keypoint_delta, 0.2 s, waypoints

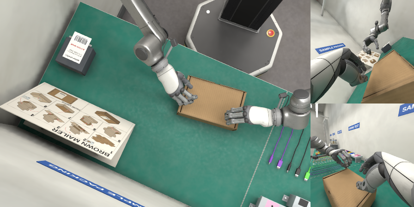R 128 1255 217, 65 74 -19, 15 -37 -92, 32, tips 15 28 134, 25 76 135, 7 77 135, -11 76 131. L 278 1288 126, -68 72 -9, 73 68 -9, 14, tips 16 -36 135, 25 -65 135, 6 -66 135, -11 -66 131. Base. Camera 1414, 0 99 14, 100 0 0

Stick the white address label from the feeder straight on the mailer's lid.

R432497486521481517524485526t500501500i500497500m500499500r500497500 L495498498497497499504504498t500499500i500500500m500500500 B500500500
